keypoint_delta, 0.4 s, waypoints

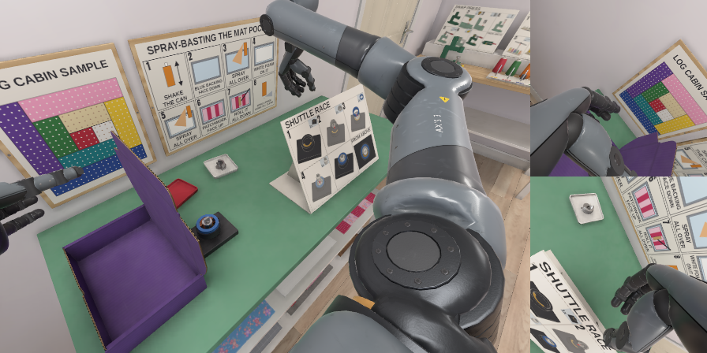R 116 286 711, 61 79 0, -64 48 60, 30, tips 17 23 123, 26 70 125, 6 70 124, -15 71 120. L -328 255 267, 20 32 93, 90 -43 -4, 96, tips 17 13 122, 29 -106 123, 6 -107 125, -18 -107 121. Base. Camera 604, 0 66 75, 100 0 0

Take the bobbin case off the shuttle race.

R500500500504496496495503504t500491502i501510502m500492496r500495498 L500500500
